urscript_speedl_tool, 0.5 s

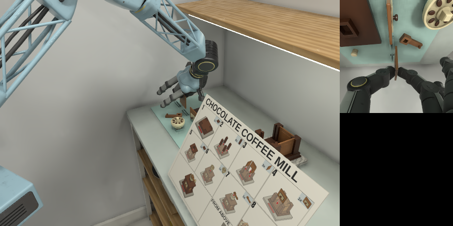R 17 530 1002, -29 79 55, -93 -9 -36, 0, tips 0 -13 175, 30 99 175, 0 10 177, -30 98 175. Base. Camera 1438, -4 52 85, 100 8 0

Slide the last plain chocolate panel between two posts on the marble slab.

speedl(in_tool([-0.020, 0.007, -0.059, 0.28, -0.10, 0.38]), a=5)
rq_move(255)
set_thumb([0.000, 0.000, 0.000])
set_index([0.000, -0.006, 0.002])
set_middle([0.000, 0.000, 0.000])
set_ring([0.000, 0.000, 0.000])
set_base([0.000, 0.000, 0.000])
